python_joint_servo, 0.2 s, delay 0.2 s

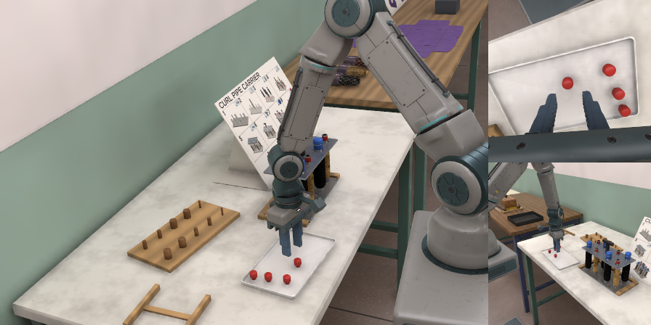R joints 31 38 23 128 -42 21 48, 441 -72 61, 0 0 -100, 34 94 0, 34. Torso joints 571. Base. Camera 62 1058 906, 35 -82 -46, -94 -34 -10
arm.servo_j([0.537, 0.662, 0.407, 2.235, -0.733, 0.373, 0.832])
arm.gripper.move(0.034)
torso.move(0.571)
base.move(0.000, 0.000, 0.000)

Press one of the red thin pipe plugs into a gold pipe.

arm.servo_j([0.438, 0.717, 0.285, 2.258, -0.803, 0.261, 0.906])
